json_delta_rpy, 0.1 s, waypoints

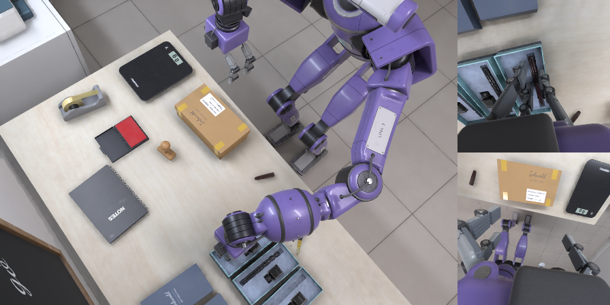R 473 -119 282, 0 0 -100, 0 -100 0, 128. L 749 288 48, 0 0 -100, 1 -100 0, 18. Camera 947 404 1279, -28 -27 -92, -78 62 6

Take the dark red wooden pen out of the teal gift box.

{"right": {"position": {"x": 0.4, "y": 0.0, "z": -0.3}}, "left": {"position": {"x": -0.1, "y": -0.5, "z": -2.4}, "rotation": {"roll": 0.0, "pitch": 0.1, "yaw": -0.5}, "grip": 0.07}}
